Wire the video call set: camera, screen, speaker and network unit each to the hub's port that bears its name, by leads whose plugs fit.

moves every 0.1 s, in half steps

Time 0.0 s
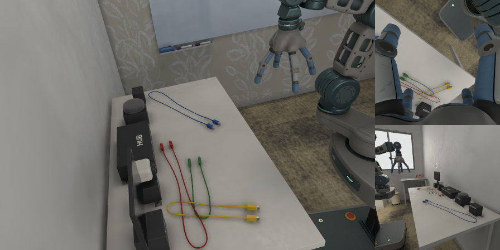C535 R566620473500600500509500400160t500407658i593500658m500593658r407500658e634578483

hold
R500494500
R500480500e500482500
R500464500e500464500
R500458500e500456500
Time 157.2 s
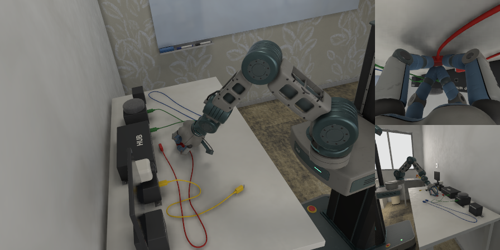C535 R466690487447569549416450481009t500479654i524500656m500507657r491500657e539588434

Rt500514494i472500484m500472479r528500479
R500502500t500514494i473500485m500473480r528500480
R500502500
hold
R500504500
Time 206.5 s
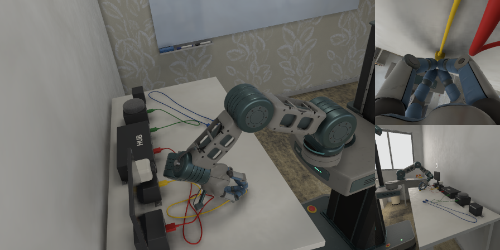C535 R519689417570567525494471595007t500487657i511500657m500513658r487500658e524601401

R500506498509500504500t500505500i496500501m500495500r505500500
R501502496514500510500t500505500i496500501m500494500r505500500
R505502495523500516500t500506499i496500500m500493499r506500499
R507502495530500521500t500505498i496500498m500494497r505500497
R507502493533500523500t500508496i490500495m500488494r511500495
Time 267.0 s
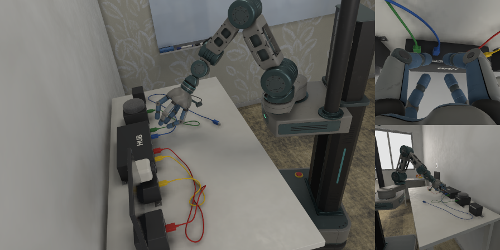C535 R453670501435570469486450415040t500473657i527500657m500532658r468500658e539572508

R557468520498438500500m500495500r505500500
R557478520498436500500
R555484521498436500500
R553490521498436500500
R551492521498438500500
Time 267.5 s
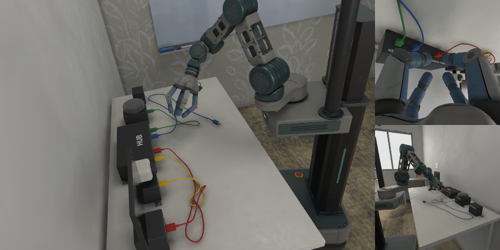C535 R469664506462570439534450421035t500473657i527500657m500527658r473500658e536574523

R551496521498438500500e465528553
R551498521500436498500
R551500521500436498500
R549504524498438500500
R551506525498438500500
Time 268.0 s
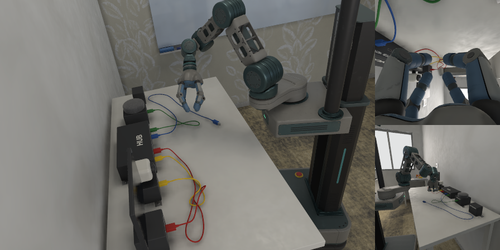C535 R483664511500570428571449451035t500473657i527500657m500527658r473500658e526580535

R553508525500438500500e459506532
R556512527500438498500
R558518530500438498500
R559528532500440500500
R552542529500450500500
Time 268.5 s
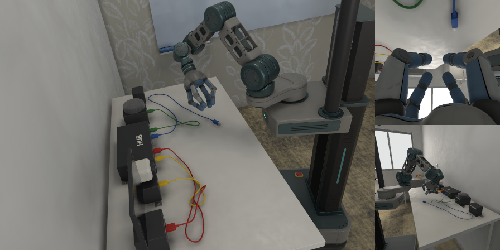C535 R497667518535569437586449492035t500473657i527500657m500527658r473500658e519584539

R543554527500464500500e503560481
R525552516502480500500
R511542504
R502524500
hold
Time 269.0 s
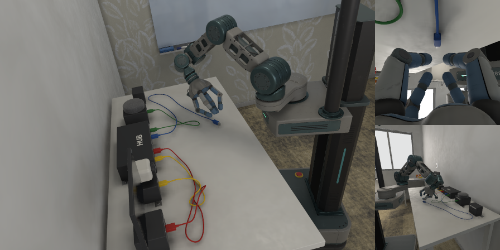C535 R505680523548569446585449511035t500473657i527500657m500527658r473500658e520596537

hold
R500500500500500500500
hold
Rt500506500i494500500m500494500r506500500
R498506500t500511500i489500500r511500500
R498510498t500505500i495500500m500494500r506500500
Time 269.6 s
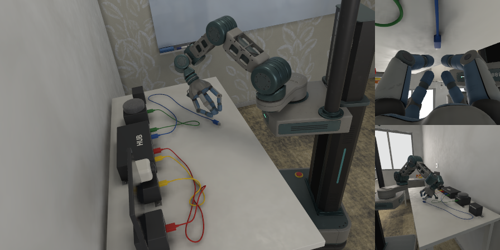C535 R505680523548569446585449511024t500480658i521500658m500523658r479500658e520596537

R497512496t500505500i495500500m500494500r506500500e498518502
R497514496t500501499i498500499m500498499r502500499
R497514496t500505498i494500497m500494497r507500497
R498514498t500501500i499500500m500499500r501500500
R498512498500498500500t500502499i496500498m500495498r504500498
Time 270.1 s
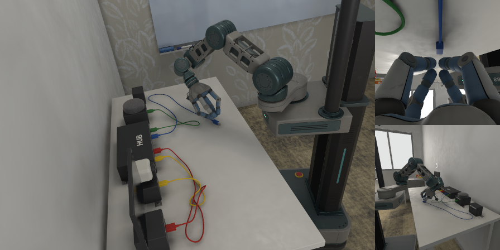C535 R504684522548569446585449511014t500484656i516500656m500517656r485500656e519600537

R498512498t500504498i493500497m500492497r507500497
R498512498t500507497i490500495m500489495r511500495
R500514498t500505498
R500512500r506500497
R500510500t500496502i504500503m500503502r497500502
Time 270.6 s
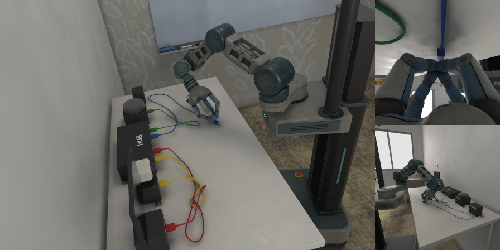C535 R504687522549569447585449512005t500488655i511500654m500512654r490500654e519603536

R505506503t500498501i502500502m500501501r499500501
R507504507e507512505
R510502508t500498502i503500502m500503502r496500502
R510502510i504500503
R510502508i506500503
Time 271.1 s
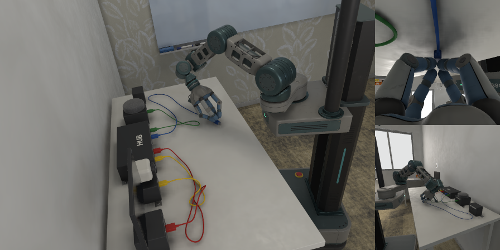C535 R506688524548569447585449512012t500485657i512500656m500515657r485500657e520605537

R510504508
R512504510i507500503
R512502510502500498500t500498500i508500503r499500500
R505500503512500488500i509500503
R497500496520500478500i510500504
